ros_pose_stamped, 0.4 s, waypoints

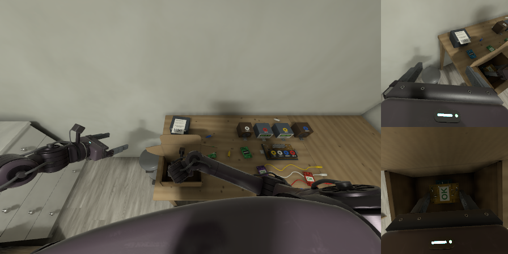R 359 -10 857, 34 -7 -94, -17 -98 1, 74. L 477 266 1043, 59 -50 -64, -65 -76 0, 110. Base. Head -10 53. Camera 127 -11 1547, 59 -11 -80, -18 -98 0
right_pose: {position: {x: 0.3588, y: -0.0099, z: 0.8571}, orientation: {x: 0.981, y: -0.085, z: 0.175, w: 0.019}}
right_gripper: {position: 0.0742}
left_pose: {position: {x: 0.4769, y: 0.2659, z: 1.0432}, orientation: {x: 0.849, y: -0.314, z: 0.399, w: 0.147}}
left_gripper: {position: 0.1100}
base: {forward: 0.0000, left: 0.0000, turn_left: 0.000}
head: {pan: -0.179, tilt: 0.929}

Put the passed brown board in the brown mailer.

right_pose: {position: {x: 0.3575, y: -0.0107, z: 0.8319}, orientation: {x: 0.981, y: -0.085, z: 0.175, w: 0.014}}
right_gripper: {position: 0.0912}
left_pose: {position: {x: 0.4760, y: 0.2665, z: 1.0433}, orientation: {x: 0.849, y: -0.314, z: 0.399, w: 0.147}}
